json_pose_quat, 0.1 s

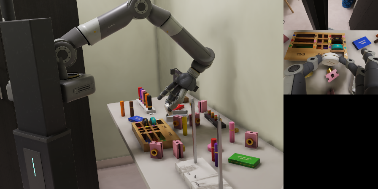R 437 -283 128, -47 46 -75, 69 72 0, 50, tips 0 -38 176, 30 97 175, 0 34 178, -30 94 176. Base. Camera -909 -1161 593, 77 59 -24, 59 -80 -8
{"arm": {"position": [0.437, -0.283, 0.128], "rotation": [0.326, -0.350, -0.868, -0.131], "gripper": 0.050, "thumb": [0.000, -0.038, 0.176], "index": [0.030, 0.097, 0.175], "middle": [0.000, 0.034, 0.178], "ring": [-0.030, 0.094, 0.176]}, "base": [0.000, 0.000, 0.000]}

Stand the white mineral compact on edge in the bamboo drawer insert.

{"arm": {"position": [0.437, -0.255, 0.119], "rotation": [0.397, -0.334, -0.840, -0.159], "gripper": 0.035, "thumb": [0.000, -0.026, 0.173], "index": [0.030, 0.098, 0.175], "middle": [0.000, 0.017, 0.174]}}
